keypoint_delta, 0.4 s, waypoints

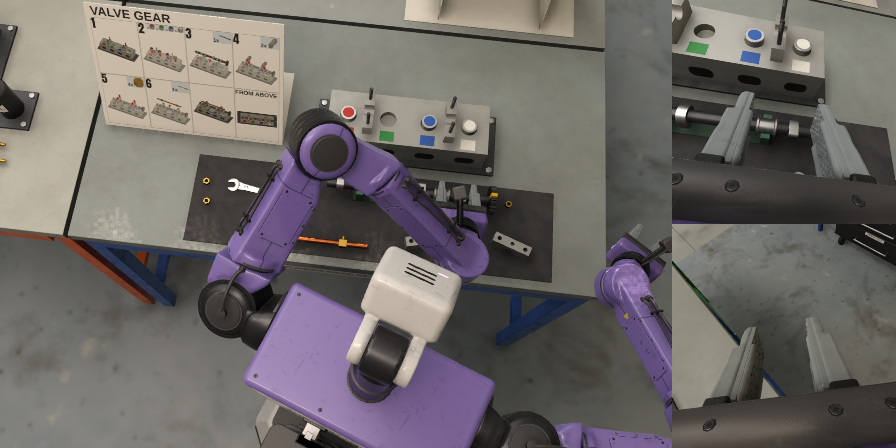R 640 1334 402, 55 57 61, 75 0 -67, 39. L 241 1249 473, 11 56 82, 99 0 -13, 52. Base. Camera 1448, 0 95 31, 100 0 0

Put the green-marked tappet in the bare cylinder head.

R500501500 L545585455504500499496500501 B500500500
